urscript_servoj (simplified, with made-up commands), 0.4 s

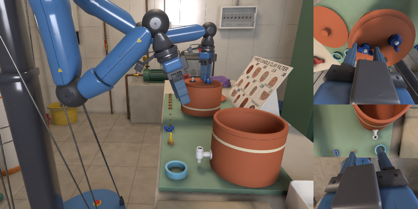R joints 15 -2 136 1 -113 -9, 426 -301 1027, 34 -7 -94, -9 -100 4, 62. L joints -10 51 48 0 -98 -35, 694 110 992, 0 0 -100, -70 -72 0, 48. Torso joints 744. Base. Camera 216 -897 1223, 20 92 -33, 98 -22 -1
right: servoj([0.2577, -0.0399, 2.3718, 0.0251, -1.9750, -0.1599])
right: rq_move(88)
left: servoj([-0.1704, 0.8833, 0.8293, 0.0004, -1.7165, -0.6023])
left: rq_move(125)
set_torso([0.744])
set_base([0.000, 0.000, 0.0000])

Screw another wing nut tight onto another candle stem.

left: servoj([-0.1697, 0.8841, 0.8286, 0.0028, -1.7154, 0.2721])
